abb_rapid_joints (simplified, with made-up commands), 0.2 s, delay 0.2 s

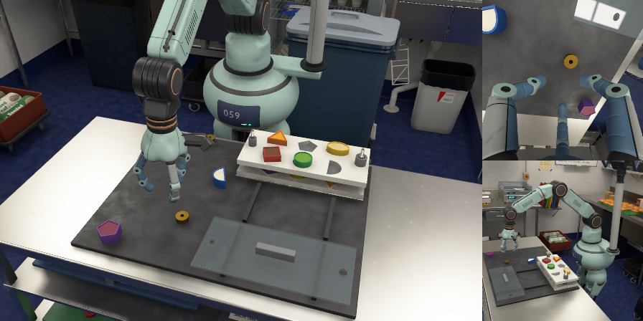R joints 0 42 74 -1 55 18, 623 3 93, 7 -1 -100, 95 -30 7, 59, tips 0 -37 146, 32 19 147, -33 19 147. Torso joints 314. Base. Camera 1255 361 711, -76 -23 -61, -29 96 0
MoveAbsJ [-0.5,42.4,73.9,-0.6,54.9,18.0], v10, fine, tool0;
g_MoveTo 58.7;
Set_thumb [0.0,-37.5,146.4];
Set_index [31.8,18.6,146.6];
Set_middle [-32.7,18.6,146.6];
Set_torso [314.3];
Set_base [0.0,0.0,0.0];

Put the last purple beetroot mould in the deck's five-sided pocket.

MoveAbsJ [5.6,57.8,46.5,0.2,64.4,3.0], v600, fine, tool0;
g_MoveTo 59.1;
Set_thumb [0.0,-37.5,146.5];
Set_index [31.7,18.5,146.2];
Set_middle [-33.0,18.7,146.6];
